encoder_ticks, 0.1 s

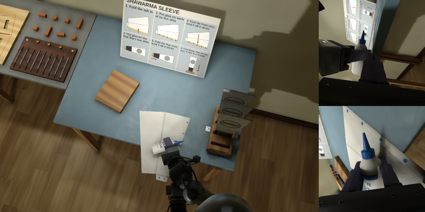R joints 15 14 -60 94 25 -54 -65, 504 19 810, 70 18 -69, -67 -17 -72, 39. L joints -10 -8 -49 63 56 27 104, 414 -10 781, 100 3 0, 0 0 -100, 3. Torso joints 456. Base. Camera 205 59 2091, 35 -1 -94, -3 -100 0
2214,2204,1365,3112,2330,1430,1313,39,1937,1954,1490,2765,2690,2351,3235,3,456,0,0,2048

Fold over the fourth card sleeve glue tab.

2212,2205,1366,3107,2326,1435,1315,1,1935,1955,1489,2768,2689,2349,3234,0,456,0,0,2048
